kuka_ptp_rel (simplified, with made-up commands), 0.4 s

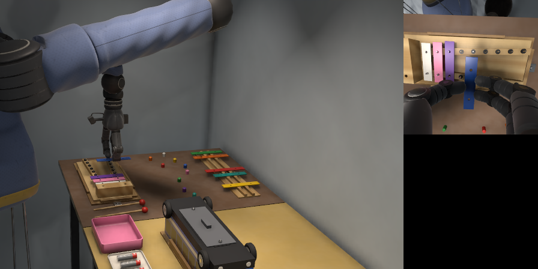R joints 105 11 -114 114 -68 7 129, 597 60 70, -3 -6 -100, 47 88 -6, 15, tips 0 -21 159, 15 17 160, -15 17 161. Torso joints 648. Base. Camera -525 -1239 719, 74 60 -31, 65 -76 6

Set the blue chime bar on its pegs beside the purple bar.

PTP_REL {A1 -1.53, A2 0.14, A3 0.06, A4 4.27, A5 -0.05, A6 -3.08, A7 3.89}
GRIP(0.1)
